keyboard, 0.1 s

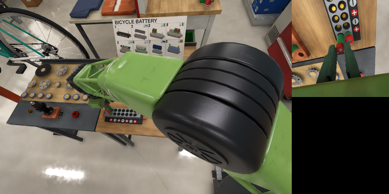R -278 630 299, 0 100 0, -11 0 -99, 17. Camera 727, -11 88 47, 99 12 0

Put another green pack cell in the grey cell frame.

> f2 x7
